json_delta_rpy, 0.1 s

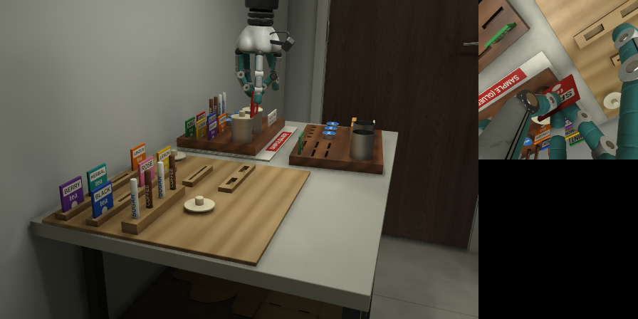R 631 -305 979, 5 1 -100, 100 7 5, 3, tips 0 -9 146, 90 -29 145, 6 8 147, -6 8 148, -89 -29 145. Base. Camera 292 701 1174, 33 -88 -33, -93 -36 1

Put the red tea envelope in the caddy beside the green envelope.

{"arm": {"position": {"x": -18.1, "y": -21.7, "z": -0.2}, "rotation": {"roll": -0.1, "pitch": 0.6, "yaw": 0.3}, "grip": 0.00}}
